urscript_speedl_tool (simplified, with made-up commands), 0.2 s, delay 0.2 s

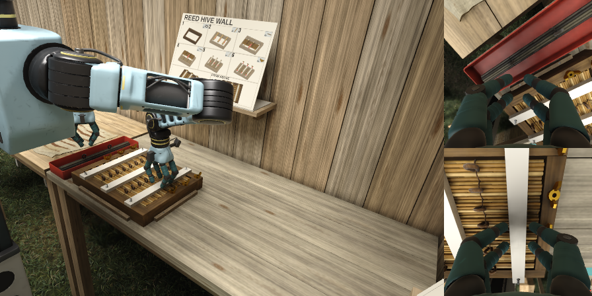R -171 558 866, 0 100 0, 82 0 -57, 32, tips 19 -23 131, 19 25 131, -19 25 131, -19 -23 131. L -491 514 1040, -1 100 0, 93 1 37, 16, tips 19 16 131, 19 -16 131, -19 -16 131, -19 16 131. Base. Camera 633, 3 44 90, 100 -7 0

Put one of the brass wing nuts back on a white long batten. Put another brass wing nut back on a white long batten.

right: speedl(in_tool([0.000, 0.002, 0.000, 0.00, 0.00, 0.00]), a=5)
right: rq_move(175)
right: set_thumb([0.000, 0.000, 0.000])
right: set_index([0.000, 0.000, 0.000])
right: set_middle([0.000, 0.000, 0.000])
right: set_ring([0.000, 0.000, 0.000])
left: speedl(in_tool([0.001, 0.000, 0.002, 0.02, 0.00, 0.01]), a=5)
left: rq_move(217)
left: set_thumb([0.000, 0.000, 0.000])
left: set_index([0.000, 0.000, 0.000])
left: set_middle([0.000, 0.000, 0.000])
left: set_ring([0.000, 0.000, 0.000])
set_base([0.000, 0.000, 0.00])
